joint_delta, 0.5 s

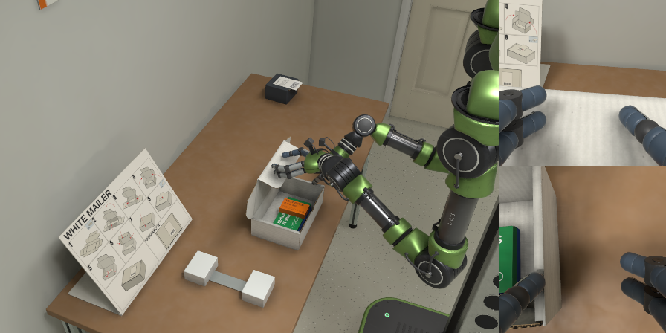R joints 0 -12 117 40 -77 82, 494 -153 875, 51 -2 -86, -3 -100 1, 63, tips 0 -40 146, 12 39 147, -12 39 146. L joints -24 -8 120 28 -42 75, 577 18 1031, 94 -2 -33, -3 -100 -1, 60, tips 0 39 146, 12 -38 147, -12 -38 146. Torso joints 646. Base. Camera 175 1236 2063, 30 -71 -63, -92 -39 0

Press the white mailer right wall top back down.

R496502495491502503498t500501500i500501500m500500500 L513445539520484504501t500500500i500500500m500500501 B500500500
